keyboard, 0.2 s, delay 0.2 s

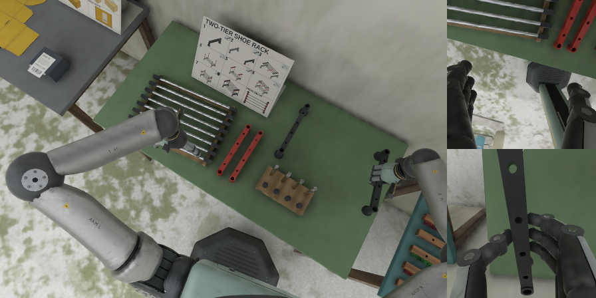R 599 1131 212, 0 100 -1, -93 0 36, 16, tips 0 -19 144, 23 15 147, 0 16 147, -23 16 146. L -167 959 296, -1 100 0, 94 0 -35, 126, tips 0 76 145, 23 -74 147, 0 -74 147, -23 -74 147. Base. Camera 1260, -1 96 29, 100 1 0

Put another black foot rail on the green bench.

R> d15 f20 w6 e3 x15
